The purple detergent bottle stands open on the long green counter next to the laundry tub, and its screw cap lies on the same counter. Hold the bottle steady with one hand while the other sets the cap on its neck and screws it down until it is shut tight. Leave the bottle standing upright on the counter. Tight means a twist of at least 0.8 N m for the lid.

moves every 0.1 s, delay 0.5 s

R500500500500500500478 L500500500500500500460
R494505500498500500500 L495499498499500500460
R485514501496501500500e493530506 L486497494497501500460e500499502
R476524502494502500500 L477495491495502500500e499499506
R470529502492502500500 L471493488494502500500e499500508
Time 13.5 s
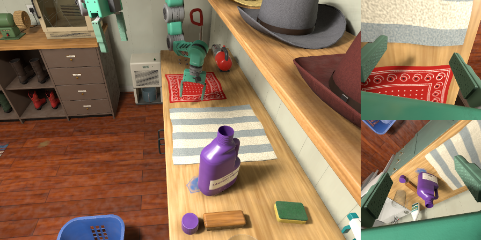C541 R442575435509599492535504594104e400548519 L510676506489599487401491513104e487637601

R466532502491502500500 L467491486492502500460e500500508
R463535503490502500500e489531512 L464491485491502500460e500501508
R461537503490502500500 L462490484491502500463
R460538504490502500500 L461489483490502501500
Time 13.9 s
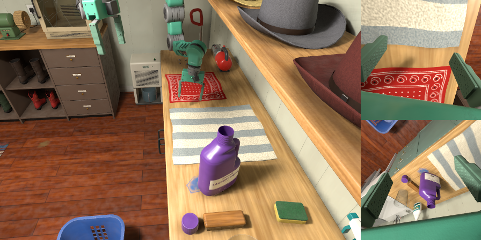C541 R437580435509599487536509593102e398559522 L505675504489598484401491514099e487636602

R458541505491502500500e481562521 L460488482490502501500e501499504
R459540504492502501500 L460488483490503501500
R459539503493502501500 L461487482489503501500
R459538504494502501500 L462487483489502501500
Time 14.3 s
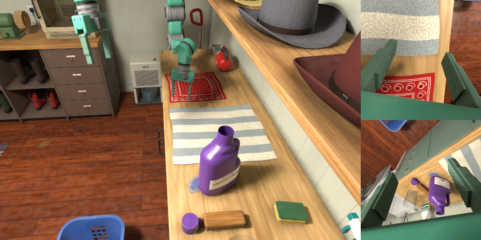C541 R422593435508596474539521590082e390576531 L491672498489596474402494518064e487637605

R459538505496502501500 L461487483489502501500
R460538506497502501500 L461486482489502502500
R459538505498502501500 L461487483488503502500
R459540506499502501500 L462488483488503503500
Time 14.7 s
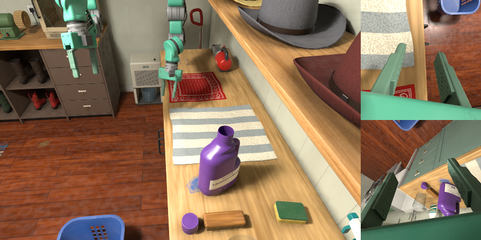C541 R406609437507592462541532585082e382598540 L475667491487591461403496522045e488637606

R459539506500502502500 L462488483488503503500
R459539507501501502500 L463488483488503503500
R458539507503501502500 L462488483488503503500
R458540508504502502500 L462489483488503503500
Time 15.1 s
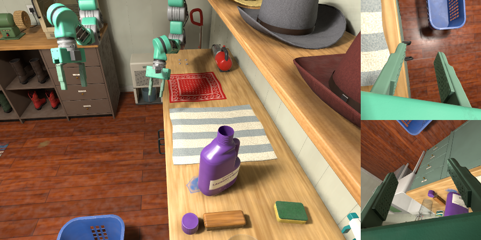C541 R389624439505590458543536583082e375609550 L460661484484584448403498525045e489637605

R459538507504502503500 L462489483487503504500
R458540508505502503500 L462490484487503504500
R459539509506502503500 L462490484487503504500
R459539508507502502500 L463491483488503504500
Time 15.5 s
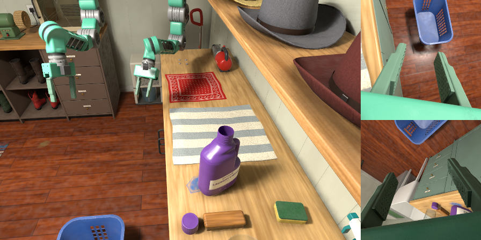C541 R373640442502591459544536582082e371616556 L444657477479574436404498530045e489637602

R459539508507502503500 L463492483488503505500
R459539508507502503500 L463494484488503505500
R461537508507501503500 L464496485488503504500
R467531507 L470497487490503503500
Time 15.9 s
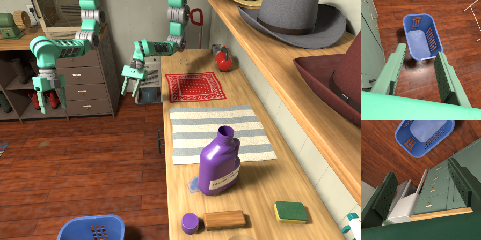C541 R354657446497594466545531584082e368618558 L427652469472559424406499534045e488638599

R477521504 L478498491493502503500
R488512503 L489499496
hold
hold
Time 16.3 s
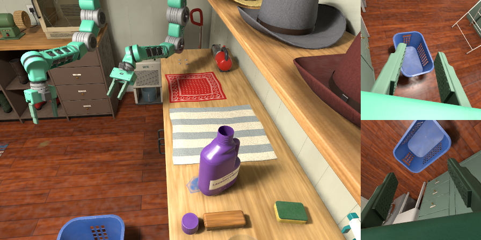C541 R340671448494597475546525586082e364619556 L414650464467546418407500537045e485638594

hold
hold
hold
B501500501
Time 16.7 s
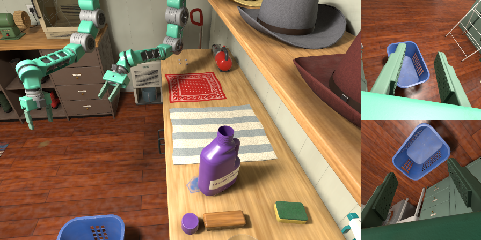C541 R334677450494597476545524586082e362620556 L408650461464540416408499539045e483638592

B504498507
L500500499 B510496516
B518493528
B525491538
B531489548
B537488557
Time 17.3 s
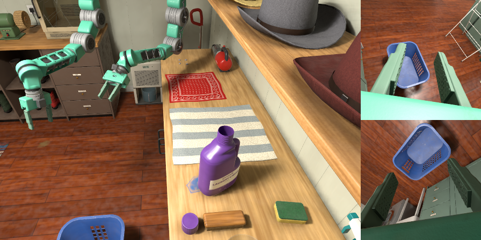C541 R335677449494597476545524586082e363620555 L409650461465540415408499538045e483638592

B543487565
B547486571
B549484575
B552484580
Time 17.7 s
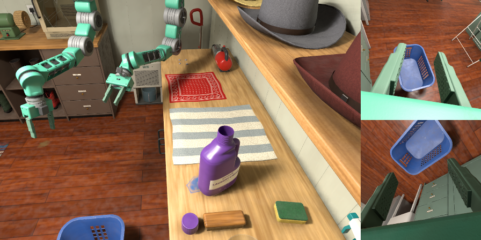C541 R347677430496597476536524590082e364620539 L420650449473540412404499529045e481638588

B554484582
B555484583
B554483583
B552484581
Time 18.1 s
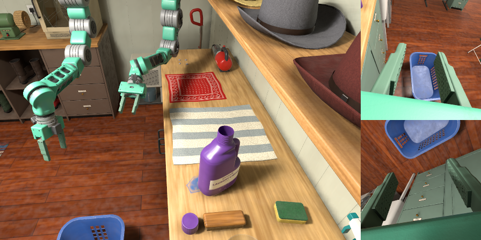C541 R379677397501597475517524596082e373620507 L446650431492540409400499509045e478638579

L500500501500500499500 B550484577
B547485572
B544486567
L500500500 B538488559
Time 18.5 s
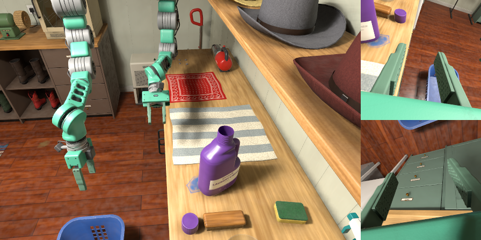C541 R424677367507597476493524597082e392620473 L481649416514540409401499485045e476638567

B534489552
B527491543
B521493532
B514495521
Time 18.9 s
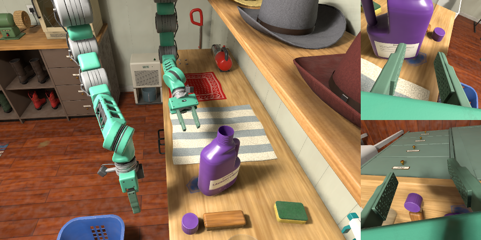C541 R469677350512597478473524593082e415620447 L514649410533540414407500464045e477638557

B507497511
hold
hold
hold
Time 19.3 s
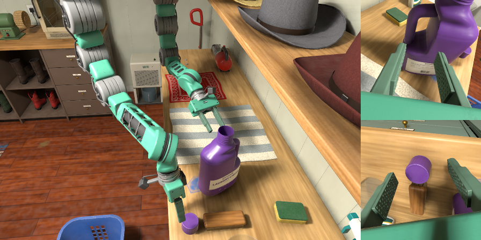C541 R497677345514597480461524589082e432620434 L535649411544540419412500453045e479638551

hold
hold
R501505498504500503500 L505504491
R503510497507500505500 L511508482500501500500
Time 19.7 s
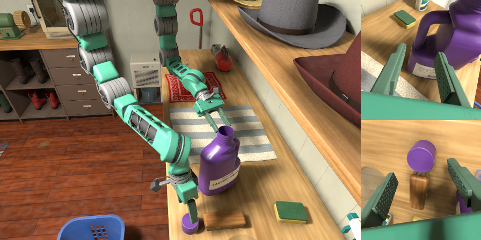C541 R501677345515597480460524588082e434620432 L537650411545540420413500451045e479638550

R505514494510500508500 L516512472500502500500
R505516495512500509500 L517513469500502500500
R504521496511501508500 L516515470500502500500
R504522496508501506500 L516512472
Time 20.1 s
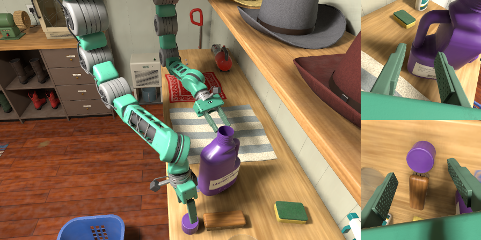C541 R501678345514597482459522589082e435620431 L538650410545540420413500451045e479638549

R501527499504500503500 L513512477
R500527500 L510512480
R499523500 L507507484
R500516500 L505505489
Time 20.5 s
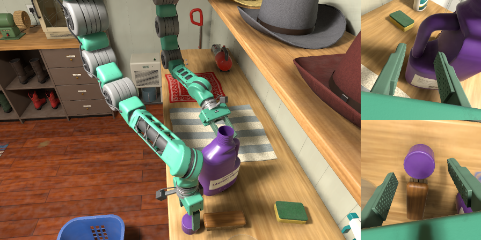C541 R503684342503600496458505591082e444613420 L545655398543540419412500453045e484636538

R501509500 L503503494
hold
hold
hold
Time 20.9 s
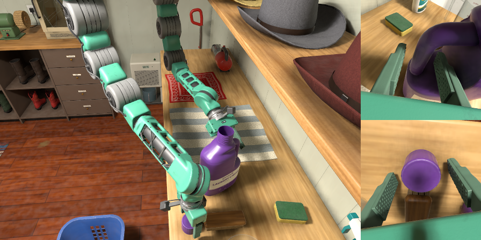C541 R503694342500600500458500591082e447612416 L549659390543540419412500453045e488633530

hold
R500500500500500500460 L500500500500500500471
R500500500500500500460
R500500500500500500460
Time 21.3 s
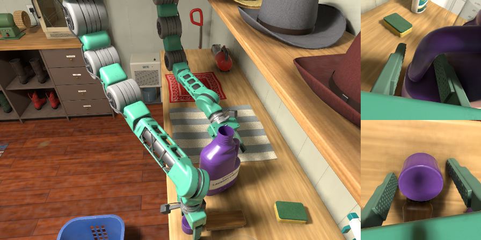C541 R504697342500600500458500591082e447612415 L550660388543540419412500453045e488632528

hold
R500500500500500500460
R500500500500500500460
R500500500500500500460
R500500500500500500490
R500500500500500500490
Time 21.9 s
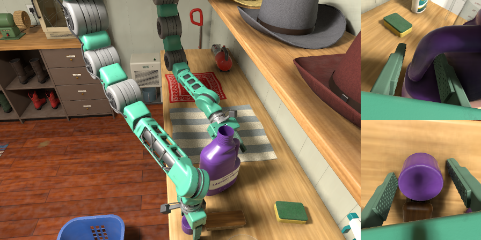C541 R504697342500600500458500591075e447612415 L550660388543540419412500453044e488632528

R500500500500500500490
R497493501 L500500500500500500490
R491482502 L499500500
R485468505 L497500500
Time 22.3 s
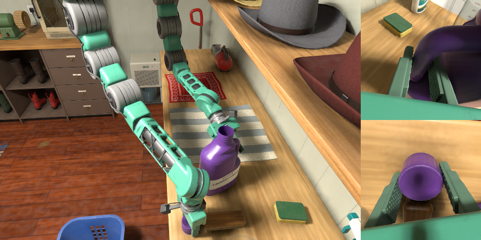C541 R504697342500600500458500591057e447612415 L550660388543540419412500453024e488632528

R481457508 L496500500
R483451510498499499500 L494500499
R487452509494496497500 L492500499
R491454508490493494500 L492500499
